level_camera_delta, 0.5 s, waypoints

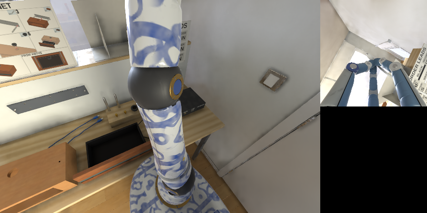R 29 -121 621, -3 0 100, 0 100 0, 0, tips 0 -3 144, 8 3 146, -8 3 146. Base. Camera 1524, 0 75 66, 100 0 0

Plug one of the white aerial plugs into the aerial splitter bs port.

R566473530526500500540t500525481i466481467m534482466 B500500500
